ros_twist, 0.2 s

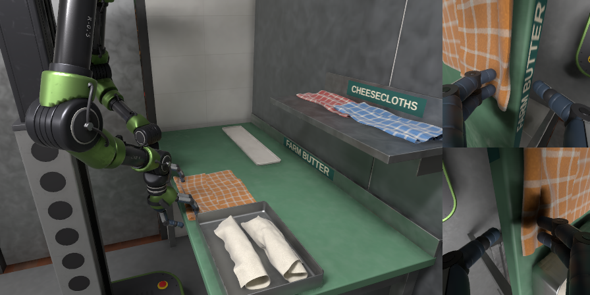R 239 -126 793, 62 0 -79, 79 0 62, 49, tips 0 -31 146, 12 35 147, -12 36 147. L 241 112 794, 62 0 -79, -79 0 -62, 48, tips 0 31 145, 12 -34 147, -12 -35 146. Base. Camera 95 -953 1393, 28 88 -39, 95 -31 -1

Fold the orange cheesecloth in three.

right_twist: {linear: {x: -0.008, y: -0.002, z: 0.009}, angular: {x: 0.00, y: 0.00, z: 0.00}}
right_gripper: {position: 0.042}
right_thumb: {thumb_x: 0.000, thumb_y: 0.009, thumb_z: 0.000}
right_index: {index_x: 0.000, index_y: -0.009, index_z: 0.000}
right_middle: {middle_x: 0.000, middle_y: -0.009, middle_z: 0.000}
left_twist: {linear: {x: -0.006, y: 0.004, z: 0.003}, angular: {x: 0.00, y: 0.00, z: 0.00}}
left_gripper: {position: 0.041}
left_thumb: {thumb_x: 0.000, thumb_y: -0.009, thumb_z: 0.000}
left_index: {index_x: 0.000, index_y: 0.016, index_z: 0.001}
left_middle: {middle_x: 0.000, middle_y: 0.016, middle_z: 0.001}
cmd_vel: {linear: {x: 0.000, y: 0.000}, angular: {z: 0.00}}
